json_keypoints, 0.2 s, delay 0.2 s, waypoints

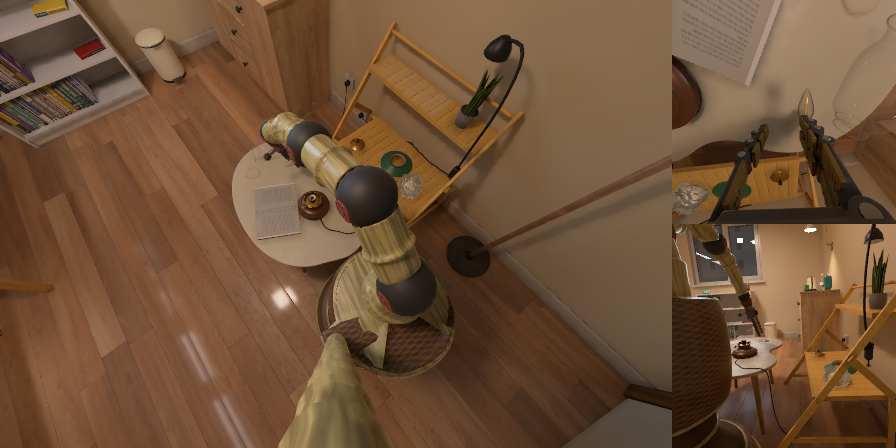R 786 83 196, 17 -23 -96, 95 29 10, 50. Base. Camera 32 172 1177, 34 -14 -93, -38 -92 0
{"arm": {"points": [765.8, 110.6, 310.5, 752.7, 72.4, 192.2, 819.6, 92.9, 199.1]}, "base": [0.0, 0.0, 0.000]}

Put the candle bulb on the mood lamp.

{"arm": {"points": [791.4, 130.1, 293.7, 781.4, 93.0, 174.7, 848.5, 112.1, 183.9]}, "base": [0.1, -0.6, 0.001]}
